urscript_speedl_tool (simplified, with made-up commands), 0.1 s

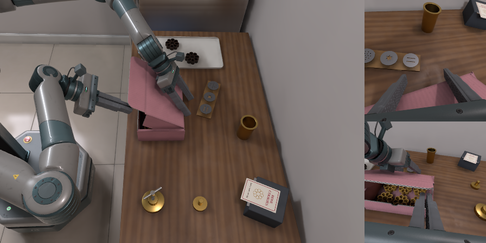R -130 778 533, 82 57 7, 7 3 -100, 4. L 81 882 633, 56 77 -31, -16 -27 -95, 89. Base. Camera 949, 5 85 53, 100 -6 0

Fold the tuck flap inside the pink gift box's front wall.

right: speedl(in_tool([0.035, -0.131, -0.089, 0.13, -0.09, -0.15]), a=5)
right: rq_move(253)
left: speedl(in_tool([0.000, 0.000, 0.000, 0.00, 0.00, 0.00]), a=5)
left: rq_move(77)
set_base([0.000, 0.000, 0.00])
